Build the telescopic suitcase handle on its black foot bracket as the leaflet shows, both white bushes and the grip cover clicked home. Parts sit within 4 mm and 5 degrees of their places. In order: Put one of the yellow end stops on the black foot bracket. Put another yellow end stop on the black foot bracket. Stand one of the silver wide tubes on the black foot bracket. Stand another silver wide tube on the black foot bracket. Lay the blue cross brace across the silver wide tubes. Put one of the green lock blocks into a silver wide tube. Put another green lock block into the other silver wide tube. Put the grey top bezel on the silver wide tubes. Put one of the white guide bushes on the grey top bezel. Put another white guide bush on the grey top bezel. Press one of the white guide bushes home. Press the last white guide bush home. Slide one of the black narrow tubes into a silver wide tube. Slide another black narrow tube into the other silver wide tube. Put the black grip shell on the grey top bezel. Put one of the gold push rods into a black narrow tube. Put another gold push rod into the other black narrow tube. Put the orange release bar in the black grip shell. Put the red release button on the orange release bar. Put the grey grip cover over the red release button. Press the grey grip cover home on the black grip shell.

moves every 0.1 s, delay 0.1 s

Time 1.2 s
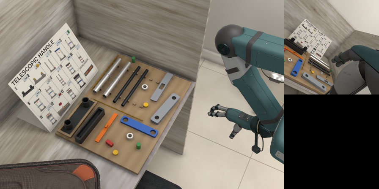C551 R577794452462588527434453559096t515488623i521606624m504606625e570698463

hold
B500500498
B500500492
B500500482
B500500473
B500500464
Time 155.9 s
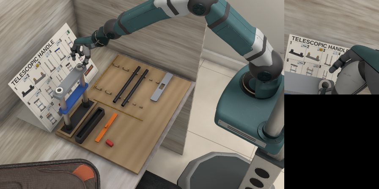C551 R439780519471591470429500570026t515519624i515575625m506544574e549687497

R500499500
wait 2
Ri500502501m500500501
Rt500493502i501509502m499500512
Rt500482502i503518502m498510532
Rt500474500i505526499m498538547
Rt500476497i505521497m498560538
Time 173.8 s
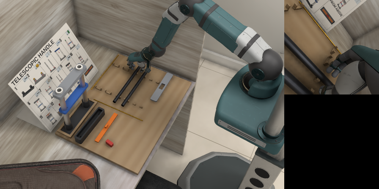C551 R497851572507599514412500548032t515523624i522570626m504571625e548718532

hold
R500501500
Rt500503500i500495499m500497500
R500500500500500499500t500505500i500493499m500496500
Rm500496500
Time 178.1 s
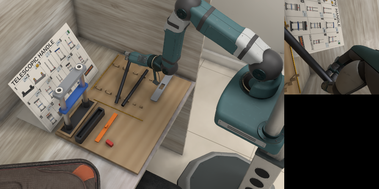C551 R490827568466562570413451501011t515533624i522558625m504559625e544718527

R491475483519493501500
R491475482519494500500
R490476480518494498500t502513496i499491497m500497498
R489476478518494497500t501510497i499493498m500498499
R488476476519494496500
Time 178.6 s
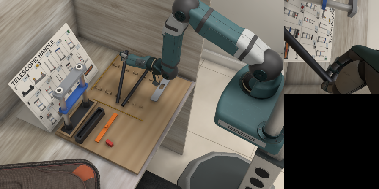C551 R485813559457538582413457475011t515533624i522558625m504560625e541715521

R489477475519494496500t501511497i499492497m500497499
R489477474518494496500t502513496i499491496m500496498
R490477473518494496500t502514495i499490496
R491476472519494496500
R492478471519494497500
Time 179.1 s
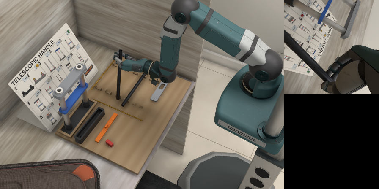C551 R479800546450513586415475454010t515533624i521558625m503559624e539709512

R493479470519494497500m501496499
R493480469518495496500
R491480470516495495500
R485478471513494493500
R477474472509494491500t501512496i500491497
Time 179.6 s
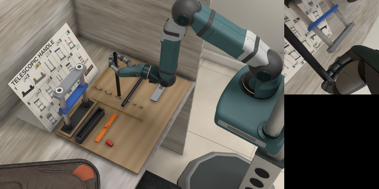C551 R475789531442491581419498442010t515534623i521558625m504560625e539703503

R470469474505493490500t501513496
R465466475501494489500t501514496i500490497
R462463475498494489500
R461462474496494489500
R461462474495494490500
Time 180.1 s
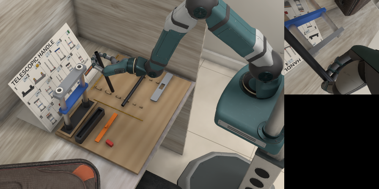C551 R457772518432499574427515433010t515534624i522558626m504560625e548686492

R461462474495495491500
R461462474496495492500
R460463474497495493500
R460463474498495495500
R460464475498496496500
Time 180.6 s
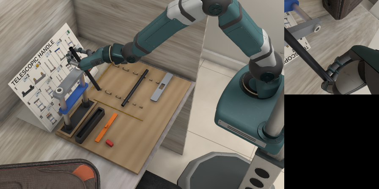C551 R439756507428512568435520427010t515534624i522558626m504560625e557677485

R460464476499496497500
R459464476500496497500
R460465476500496497500
R461465477500496498500
R467473479500497498500
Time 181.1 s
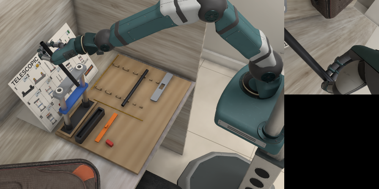C551 R416736494424518562442523422010t515534624i522558626m504560625e553680482

R473483483500498497500
R482494489500498497500
R490502493500499498500t502513496i499491497
R496505497t502511497i499492498m500496499
Rt501509497i499493498m500497499
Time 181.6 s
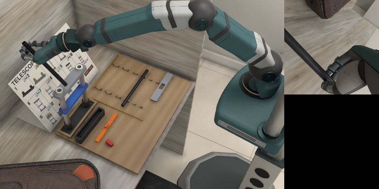C551 R405731488423522560445526420010t516534624i522558626m504560625e546687480

R500501500
Ri499492497
hold
hold
hold
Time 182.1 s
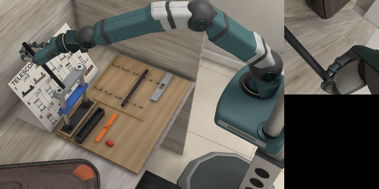C551 R405731488423521560445526420011t516533624i521558626m504559625e546687479

hold
hold
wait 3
R500501500
R499502500
R497504500
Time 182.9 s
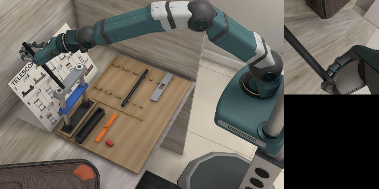C551 R405731488423521560445526420011t516533624i521558626m504559625e546687479

R495506501
R494507501
R495506501
R495504500
R495504500
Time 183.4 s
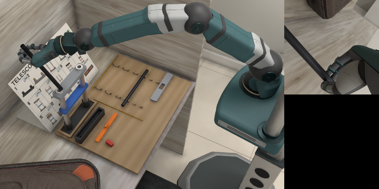C551 R403734488423521560445526420011t516533624i521558626m504559625e543690480

R494504501
R494503501
R494502501
R494503500t499510497m500498499
R496503500
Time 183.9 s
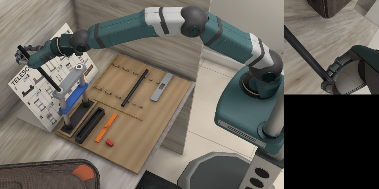C551 R400736489423521560445526421011t516533624i521558626m504559625e541694480

R498504500
hold
R500502500
hold
R501500500
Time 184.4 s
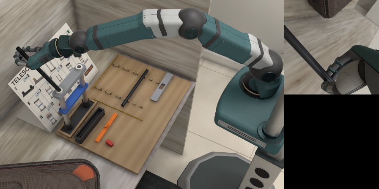C551 R399738489423521560445526421011t515533624i521558626m504560625e540696480

R501499500
hold
hold
hold
hold
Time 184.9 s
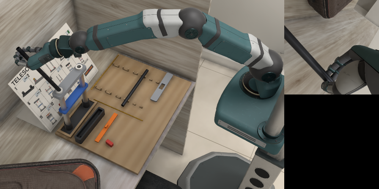C551 R399738489423521560445526421011t515533624i521558626m504560625e540696480

R507498500500500503500
R514496499501500508500
R522494499501499512500
R526493499501500515500t501512496i500492497m500497499
R527494499501500516500t501514496i499491497
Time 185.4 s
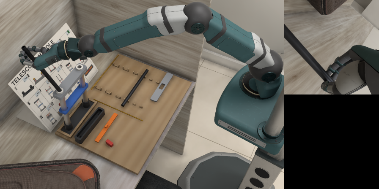C551 R405736488421511560443520420011t515533624i521558626m504560625e544690479

R527496500501500516500m500496499
R526498500501500516500
R525499500501500515500i500490496
R522499500501500514500
R517499501501500511500
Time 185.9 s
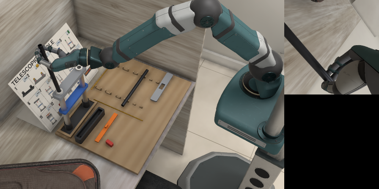C551 R418733487420488559440505420010t515534624i522558626m504560625e550683479

R510500501501500507500
Rt501512496i499493497m500496498
Rt501509497i499494498m500497499
hold
hold
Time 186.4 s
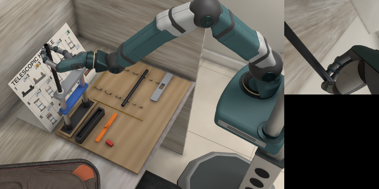C551 R422733487422481559440500420011t515534624i522558625m504560625e550683479

hold
hold
hold
hold
R501500495502500500500
R502501490504499501500
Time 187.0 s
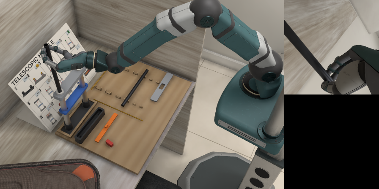C551 R422733487422481559439500420011t515534624i522558625m504560625e550683479

R502503488505499502500
R501505489505499502500
R501506493
R501505497
hold
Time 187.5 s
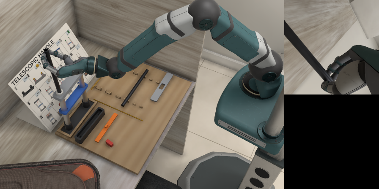C551 R422734482421475557441505420011t515534624i522558625m504560625e548685477

R500501500
hold
hold
hold
R501501501
R501503502
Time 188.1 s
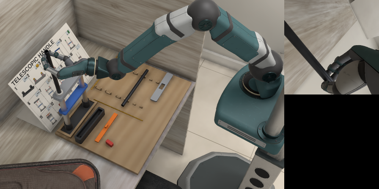C551 R422735482421475557441505420011t515534624i522558625m504560625e548685477

R502507504499500501500
R502511505498500502500
R502517505
R501523505499501501500
R500530504
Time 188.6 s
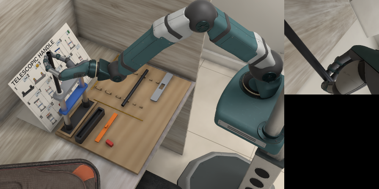C551 R423740484422475557440502420011t515534624i522558625m504560625e546687478

R500534504
R500538503
R500542502
R500546501499500500500
R500547501
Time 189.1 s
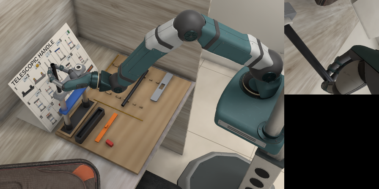C551 R423758486423475558440502420011t515534624i522558625m504560625e538698478

R500546501
R500542501
R500535501m500496498
R501527501
R501517500
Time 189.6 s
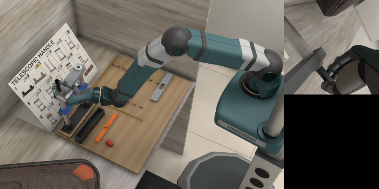C551 R423780486423475559439501420011t515534624i522558625m504560625e530714478

R500510500t501507498i499495499m500497499
Rt500502500i500498500m500499500
Rt500499500i500501500m500501500
Rt500497500i500503500m500504500
Rt500496500i500506500m500506500
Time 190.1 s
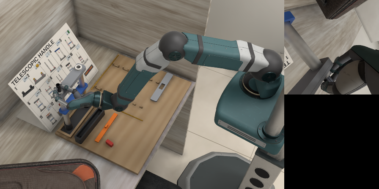C551 R423785486423475559439501420012t515532624i522559626m503560625e529719479

Rt500491500i500512499m500509500
Rt500494500m500506500
Ri499506499
Ri499501500
hold
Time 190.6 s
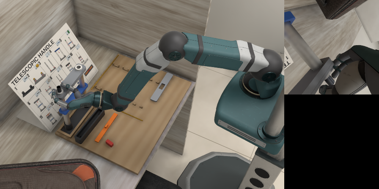C551 R423785486423475559439501420030t515525624i522571625m503569625e529719478

Rm501500500
Ri500499500
hold
hold
hold
